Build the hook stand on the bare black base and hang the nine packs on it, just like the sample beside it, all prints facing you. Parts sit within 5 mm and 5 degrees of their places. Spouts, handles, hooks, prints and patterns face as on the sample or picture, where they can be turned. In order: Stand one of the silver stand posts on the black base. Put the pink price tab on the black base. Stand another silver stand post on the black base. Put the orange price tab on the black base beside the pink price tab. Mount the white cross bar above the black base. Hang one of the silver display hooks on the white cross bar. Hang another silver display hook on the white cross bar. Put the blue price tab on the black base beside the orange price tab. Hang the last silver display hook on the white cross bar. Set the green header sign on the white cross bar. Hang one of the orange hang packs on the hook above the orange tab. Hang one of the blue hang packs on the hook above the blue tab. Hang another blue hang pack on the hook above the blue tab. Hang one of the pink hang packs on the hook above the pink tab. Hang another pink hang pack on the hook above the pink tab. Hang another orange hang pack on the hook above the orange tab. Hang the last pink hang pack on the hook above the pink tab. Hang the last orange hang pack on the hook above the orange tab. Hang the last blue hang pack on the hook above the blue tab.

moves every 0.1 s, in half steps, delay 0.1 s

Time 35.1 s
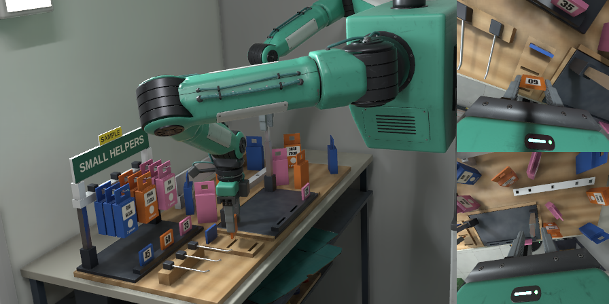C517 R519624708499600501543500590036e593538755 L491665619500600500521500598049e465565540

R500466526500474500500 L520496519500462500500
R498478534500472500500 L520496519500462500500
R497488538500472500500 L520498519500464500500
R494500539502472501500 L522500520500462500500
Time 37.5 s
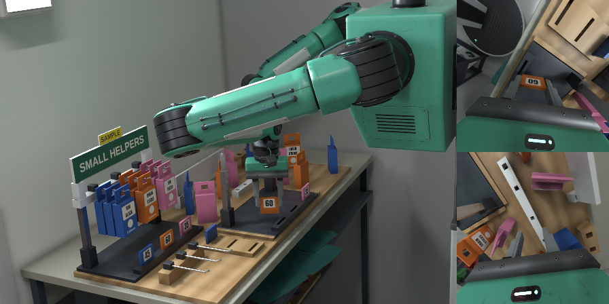C517 R512656739500600501426499567042e593556758 L516663645500600500400500503049e468586567

R504538511500474500500 L522498516502464501500e508514523
R504538511500476500500 L521498518500464500500e508512523
R505534509500480500500 L521498518500462500500e510518522
R506532507500484500500 L519500517500462500500e511520520
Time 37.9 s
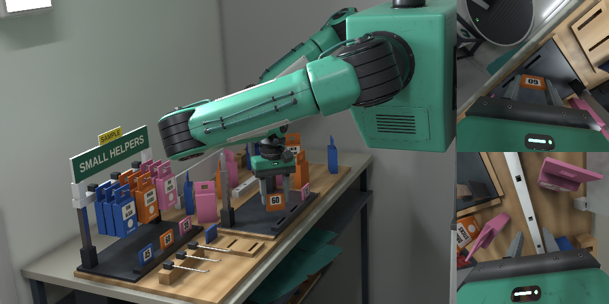C517 R513665742500600500415500553042e592561757 L520663649500600500403500475049e470589572

R503522503502488501500 L520500515501462498500e510518517
L522500516501462498500
R501500498 L520500515500462500500
L520502515500462500500
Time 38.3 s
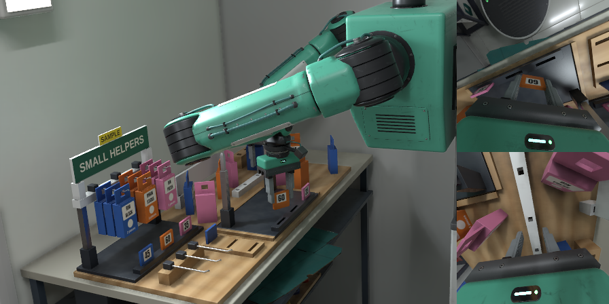C517 R513668743500600500412500548042e591562757 L524663652501600500413501451049e472592575

L521502518502462501500
L521502518502462501500
L522502516500462500500
L520500515500462500500
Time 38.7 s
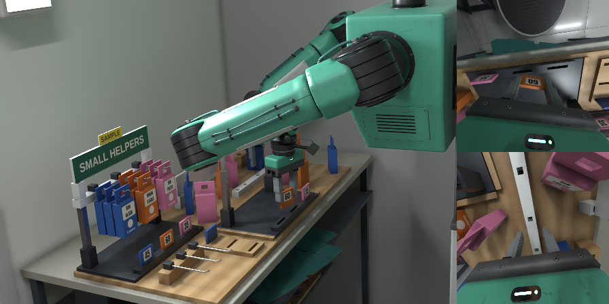C517 R513668743500600501413500548042e591563757 L528664656501600500430501428049e475597579

L520502515500466500500
L520502515500468500500e513512521
L517502512500476500500
hold
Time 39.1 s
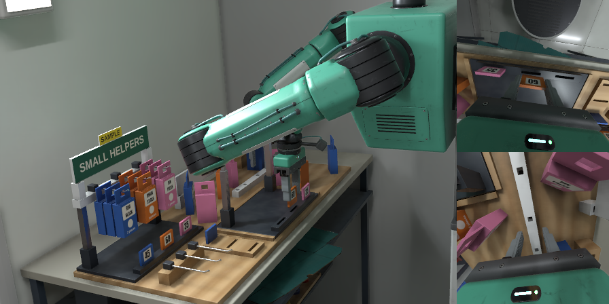C517 R513668743500600501413500548042e591563757 L533664660501600500450500413049e479601584

hold
R502496496
L501498498
R502508496 L501504498
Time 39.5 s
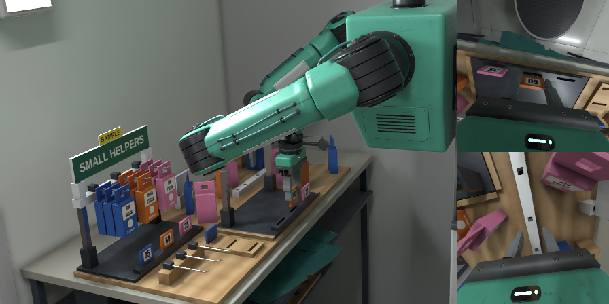C517 R513668743500600501413500548042e591562757 L533665661501600500452500412049e479602585

R501530492500498500500 L503514497502500501500
R499542491 L502524494
R499540493 L500526496
R500526496 L501520498
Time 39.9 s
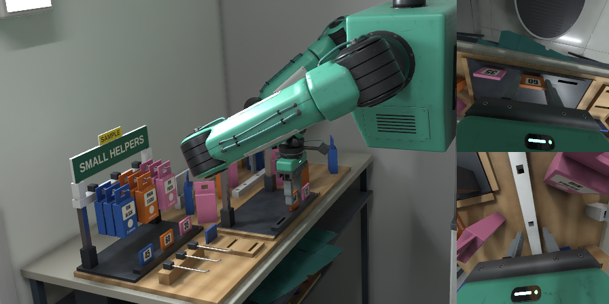C517 R513675742500600500412500548042e589566756 L533668660500600500452500412049e480604584

hold
L502502496
hold
hold
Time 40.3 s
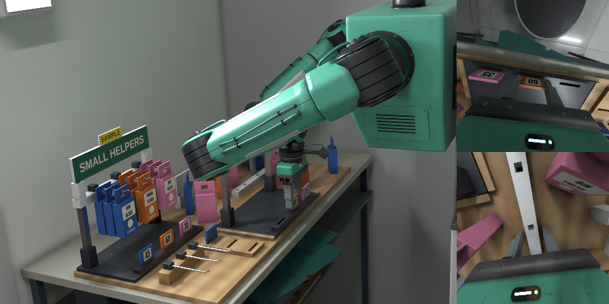C517 R513677742500600500412500548042e588568756 L533671660500600500452501412049e481605584

R501498498 L501498498
R501498498500500500477 L501498498500500500517
hold
hold
hold
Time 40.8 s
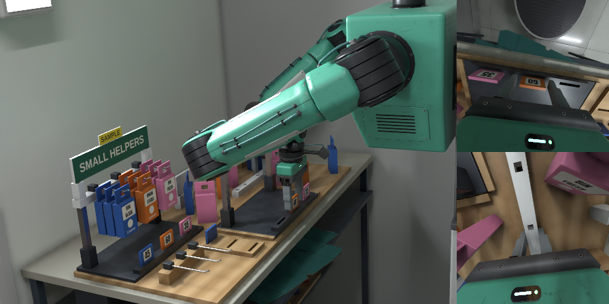C517 R513677742500600500412500548024e588568756 L533671660501600500452500412066e481605584

R502494496 L501494498
R502478496500500500494 L501478498
R501458498e503476503 L500462496
R500432500 L491462485
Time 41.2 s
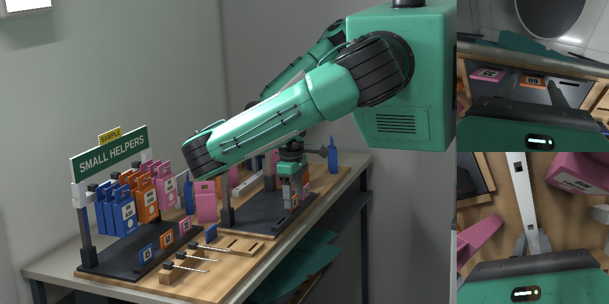C517 R513675742500600500412500548023e589565756 L533668661500600500452500412066e480604584

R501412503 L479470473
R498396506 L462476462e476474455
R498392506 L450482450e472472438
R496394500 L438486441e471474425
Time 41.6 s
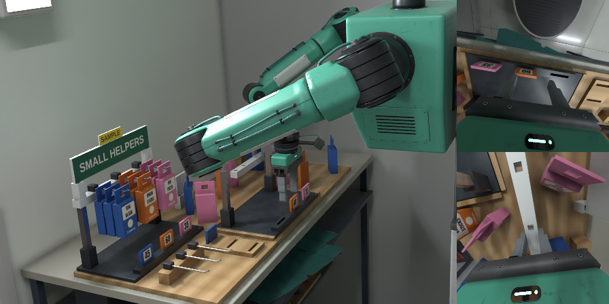C517 R513659743500600501412500548023e594558758 L528662656500600500452501412066e476600579

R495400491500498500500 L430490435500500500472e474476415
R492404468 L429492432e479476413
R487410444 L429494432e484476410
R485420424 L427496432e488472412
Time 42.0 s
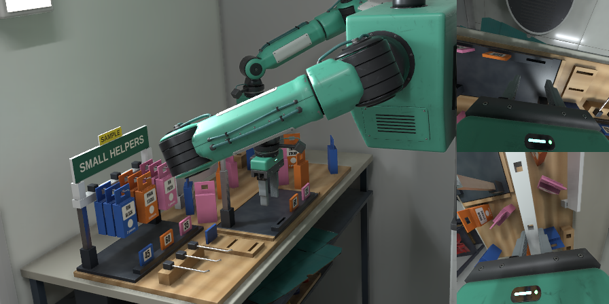C517 R511637741500600501412499547023e598548758 L514660643501600501452501412043e471595561

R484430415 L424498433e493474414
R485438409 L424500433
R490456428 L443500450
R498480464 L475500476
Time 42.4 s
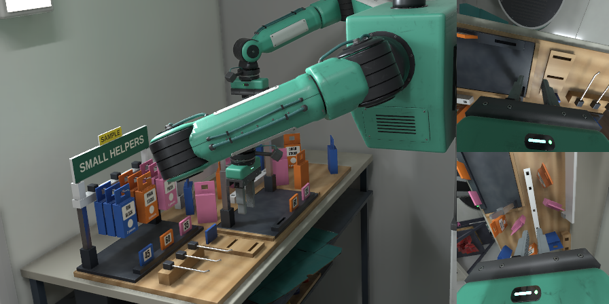C517 R508622724500600501412499547018e593541756 L497660629501600501452501412038e469590541

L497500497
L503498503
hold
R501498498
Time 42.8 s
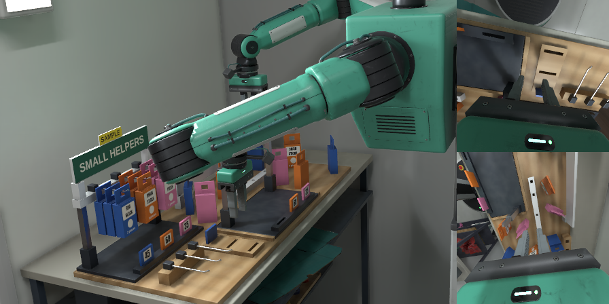C517 R508620720500600501412499547018e591540755 L494660626501600500452501412038e469589537

hold
R501504498500500500525
R500518504
R502538512499500502500
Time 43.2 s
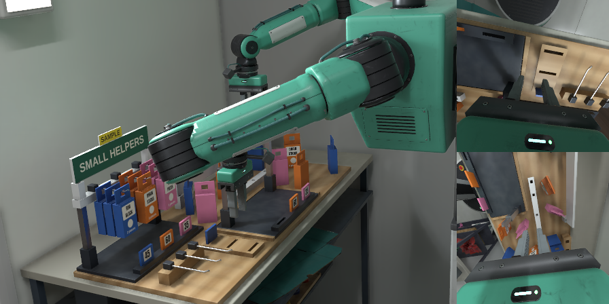C517 R507620720500600501412499547023e591540755 L494660626501600500452501412038e469589537

R500564520495500502500
R500584530491500505500e507546509
R504592537488500508500e515552511
R509592539485500509500e520558513
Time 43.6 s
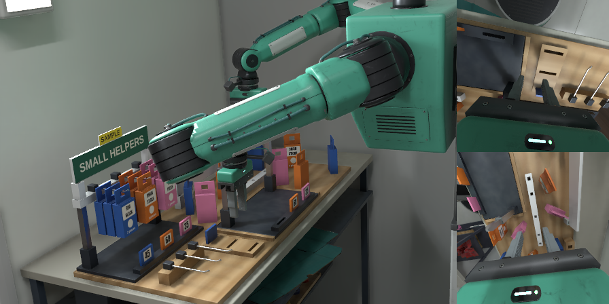C517 R507635725497600496412500547043e592550757 L494660626501600500452501412038e469589538

R516594539485500509500e521564511
R519594537485498511500e525560508
R521590533485498509500e524558506
R519574528488500508500e516548503
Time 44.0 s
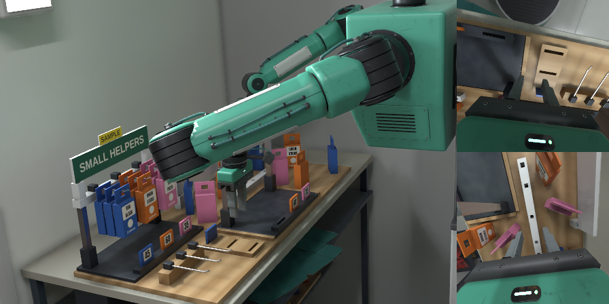C517 R510656733491598483411500546043e598563759 L494660626501600500452501412038e469589538

R515556520491500505500
R510536511494500504500
R505514504
R503502499
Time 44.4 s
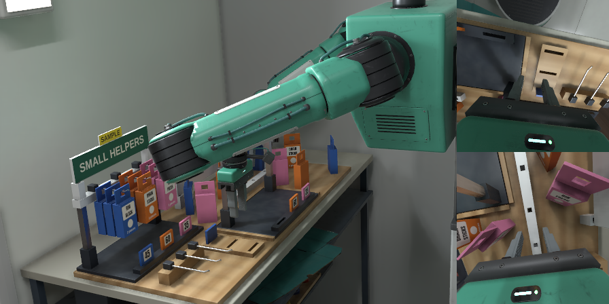C517 R512667737488597477411500546043e600568759 L494660626501600500452501412038e469589537

hold
hold
hold
R499520493
R497540488502502501500
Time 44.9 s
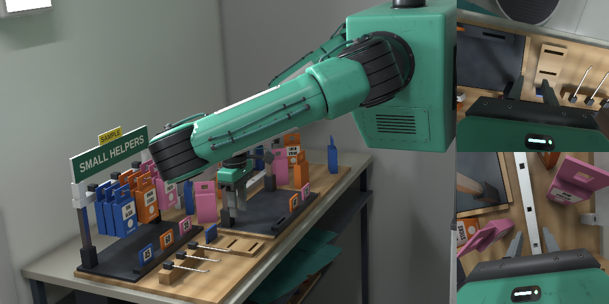C517 R512669737488597477411500546043e600569759 L494660626501600500452501412038e469589538

R495544487
R496532489
R499516493
R502504496
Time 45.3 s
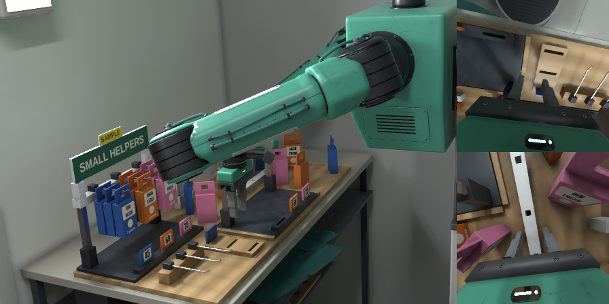C517 R511677735488597478412500547043e597573758 L494660626501600500452501412038e469589538

hold
R503496499500500500476
hold
hold
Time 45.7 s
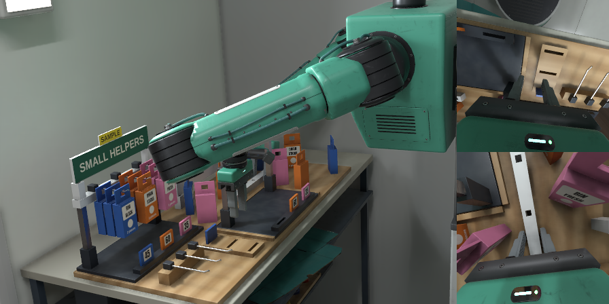C517 R511677735488597478412500547024e597573758 L494660626501600500452501412038e469589538

hold
R501494498 L500498496
R502480496500500500494e497486501 L492494488
R500458496e503476503 L485492480
R501432494e508470506 L473494471
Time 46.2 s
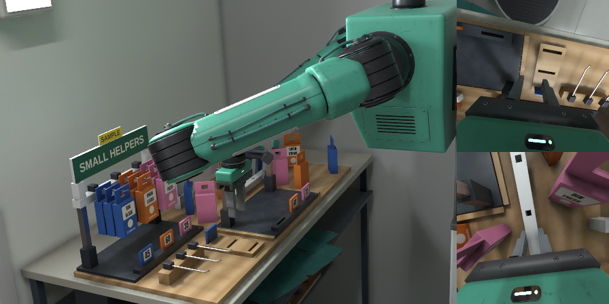C517 R511673735488597478412500547023e598570759 L492659624501600500452500412038e469588535

R500412489e518458508 L466496463
R501400483e517456507 L458498456
R498396473e511456505 L454500450
R496398463e510456502 L449504446
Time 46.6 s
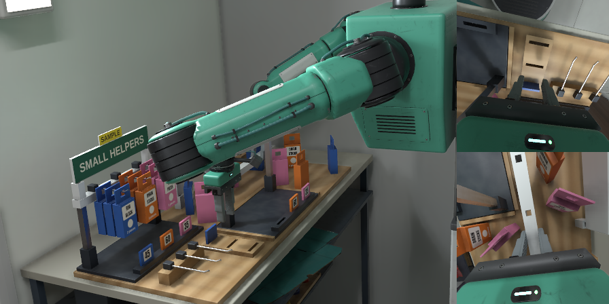C517 R511653732488597478412499547023e602561760 L483659616501600500452501412038e471585525

R496402453e500462500 L448506445
R495410441e494464498 L448506445
R492416431e481466494 L447506447
R493426421e473468491 L449506447
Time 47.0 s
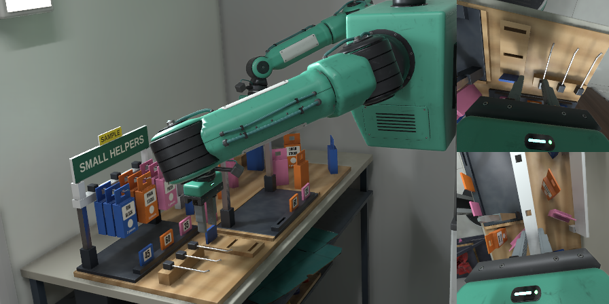C517 R510634720488597479412499547023e602552760 L472661604501600500452501412038e474581514

R488428416e466464488 L450500450
R487444414e458474486 L456504455
R484454410e451476483 L460502461
R492470407e448478480 L469502467
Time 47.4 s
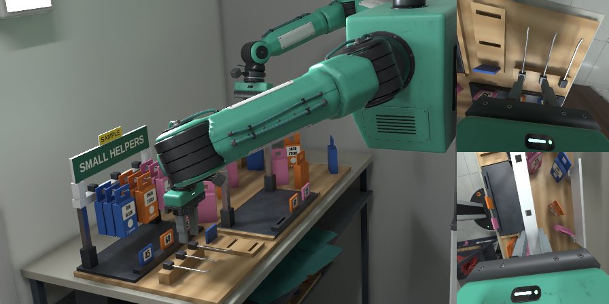C517 R507622705488597479412499547023e597547758 L462661596501600500452501412038e477579508

R500484409e453488482 L476502475
R506490424e464492487 L488500486
R509494447e474494489
R509498473e487498494
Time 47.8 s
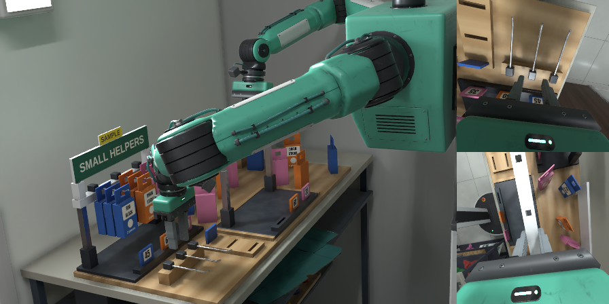C517 R507619687488597479412499547023e587543754 L458662591501600500452501412038e478578504

R506498492 L502496501
hold
L502498501
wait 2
R504498502499500502500 L504498502
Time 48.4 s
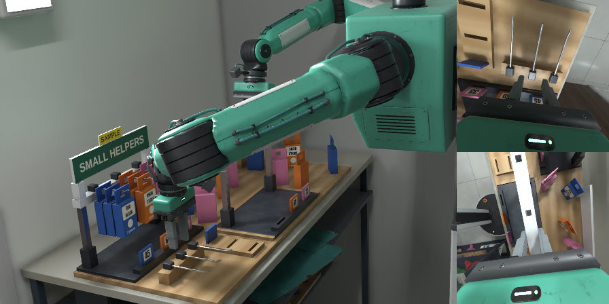C517 R508619685488597479412499547023e586542753 L458662591500600500452500412038e478578504

L506498502
hold
hold
L502498501
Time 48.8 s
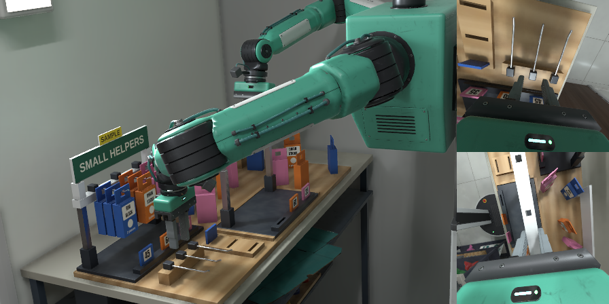C517 R508619685487597478412499547023e586542754 L458662592500600500452500412038e478578505

hold
R504504500 L502508501
R504516502500498500500 L503528499498498499500
R504524502 L503540499
R502528501 L500538500
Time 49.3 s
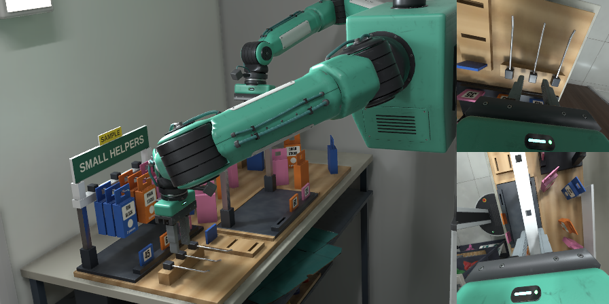C517 R508622685487597478411499546023e586543754 L458666591501600499453500412038e478580505

R503534499 L502526501
R503542499
R504544500e486520496 L503500499
R504540502e485514494
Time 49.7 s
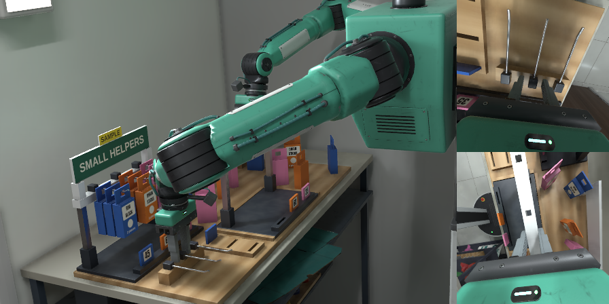C517 R508630685488597478411499546023e584548754 L458671592501600499453500412038e478582507

R502526501e489510495
Re494508498
L502496501
R504500500500500500500
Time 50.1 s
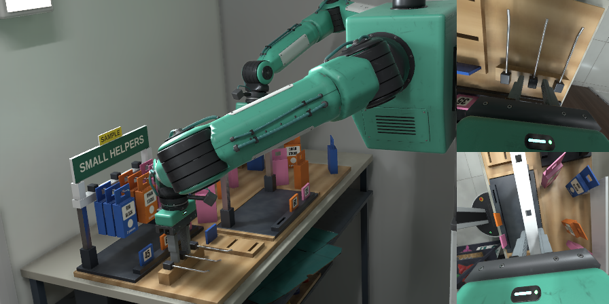C517 R508634685487597478411499546023e583549753 L458671591501600499453500412038e478583507

hold
R502502501501500498519 L502498501500500500475
hold
R503500499500500500500
hold
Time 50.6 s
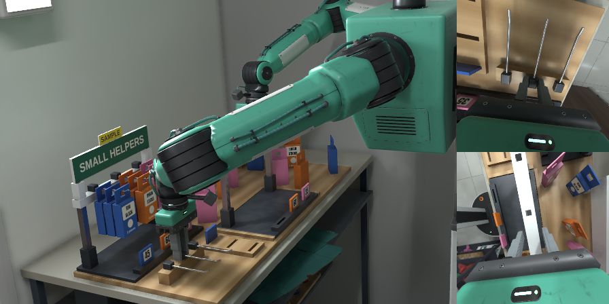C517 R508635686488597478411499546042e583549753 L458671592501600499453500412017e478583507

R504486502 L503492499
R506468507 L503480499499500502495
R512458512502492501500 L503468499
R523462517506480502500 L502464501
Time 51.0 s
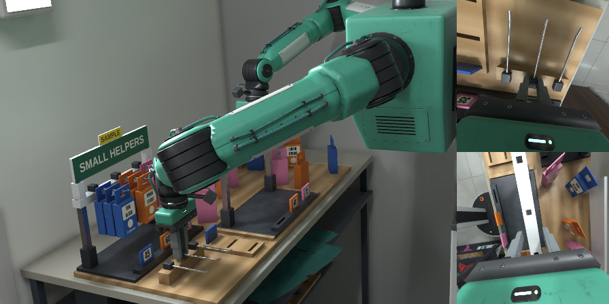C517 R508631686488597478411499546042e585547754 L458669591500600499453499412017e478581506

R533474519509470504500 L506460507e495482502
R541486520509466504500 L515452515e492480509
R543496521509466504500 L525444533
R547502522509466504500 L539440551
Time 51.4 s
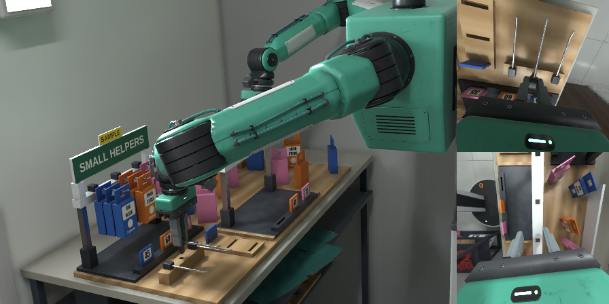C517 R515626690490598482403494525042e593545757 L460659594500600499453499412017e477578507

R547506522507464503524 L548440566
R547506522507464503500 L554442573
R548506521508466501500 L557444575501502498500e472492566
R547502518508466501500e534496508 L558446573e473490569
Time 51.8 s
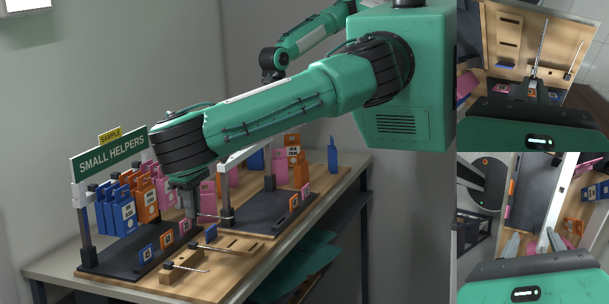C517 R524627695491598485400491501066e599546759 L468648606500600499453499412017e473577515

R547502518508464501500e534496506 L560450574e476494577
R546502520508464501500e536500507 L562452573500500500500e478494582
R546504520508466501500e538504508 L565454571e481492585
R545508522508466501500e537504505 L568456570e484490587
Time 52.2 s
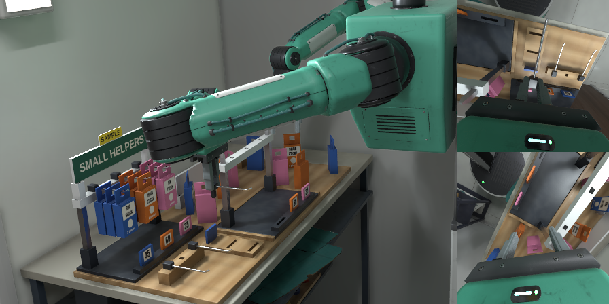C517 R534628700494599489405491472066e610546761 L482636624501600499453500412017e466574535

R545512522506466501500 L567458572
R543512523506466501500 L567460572
R540512524506464501500 L562464579
R540514524507464499500 L551470585
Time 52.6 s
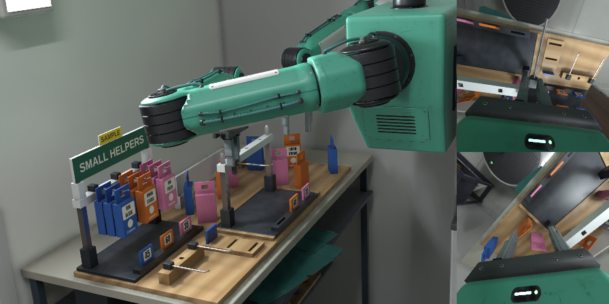C517 R542631704495600493413492451066e617547762 L495629638501600499453500412017e465573550

R541516522507466499500 L539474593
R541516522507466499500 L525480598e515490602
R540516524507464499500 L513486597502502501500e518484595
R538514523507464499500 L503490590e522490586
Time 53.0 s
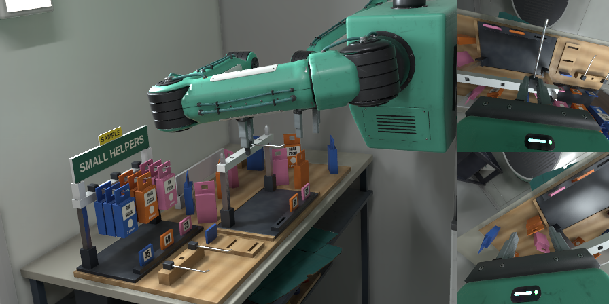C517 R552635711498600497432497427066e628550762 L504623661501600499452500412017e468570578

R537514520505466498500e539520499 L496492575
R533512519505470498500 L493494556
R527510514503478497500 L495498533
hold
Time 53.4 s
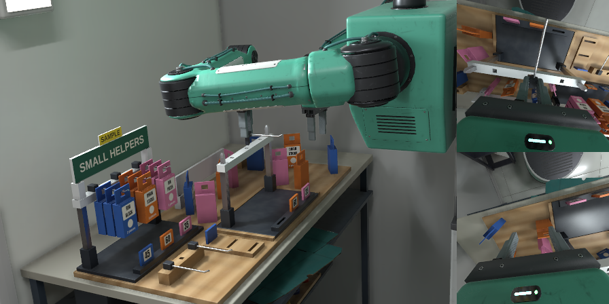C517 R559638715500600500450500414066e634553762 L503622676501600499452500412017e471570588

hold
R500498496502500501500
hold
L501498498
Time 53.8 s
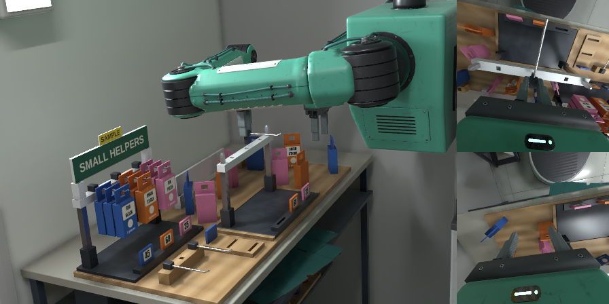C517 R560638716500600501454501411066e636554762 L503622677501600500452500412017e471570590

L501504498
L500514496500498500500
L499522493
L499524493
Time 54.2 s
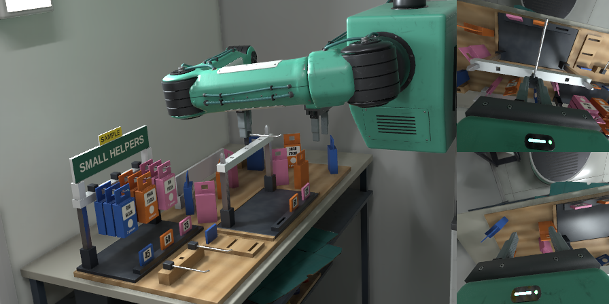C517 R560638716500600501454501411066e636554762 L503624678501600499452500412017e471571590

L502526496
L501528498
L501522498
L502510496
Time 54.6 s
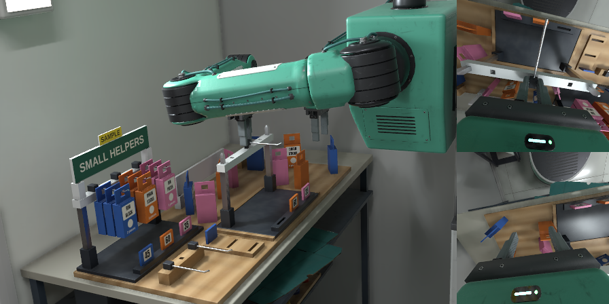C517 R560638716500600501454501411066e636554762 L503630677501600499453500412017e472574589

L502502496
hold
hold
L502500496500500500521
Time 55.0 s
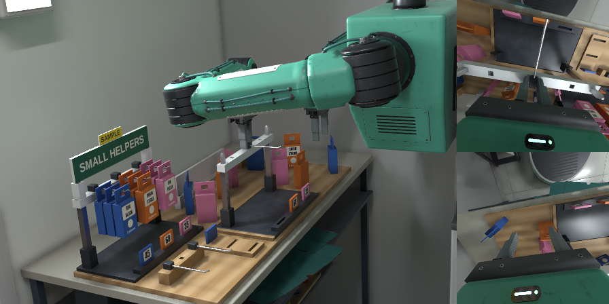C517 R560638716500600501454501411066e636554762 L503631677501600500453500412017e472575589

hold
hold
hold
L501488498
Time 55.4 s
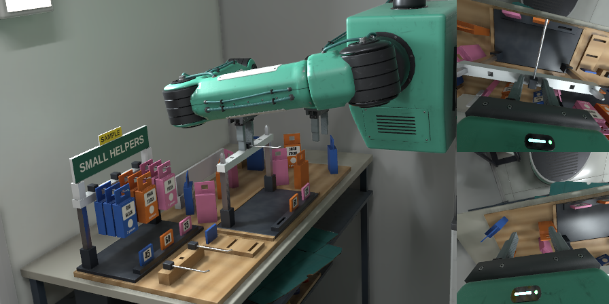C517 R560638716500600501454501411066e636554762 L503631677501600499453500412038e472575589

L501470498
L499464487
L497474466
L494486439e481490448
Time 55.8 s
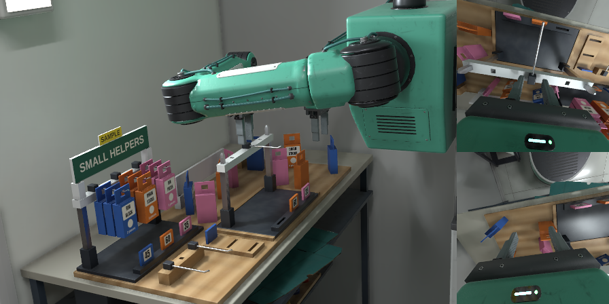C517 R560638716500600501454501411066e636554762 L503626676501600499453500412038e471573588

L492494412e476492424
R500498496500500500500 L488504395
L483514388
L475524391
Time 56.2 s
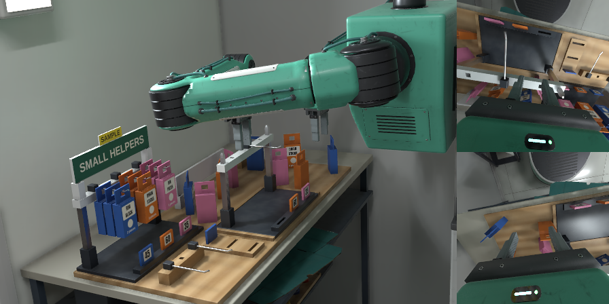C517 R560638716500600501454501411066e636554762 L499627654501600500453500412038e466573567

L465536398
L456546405
L448554413e506512400
L443558419
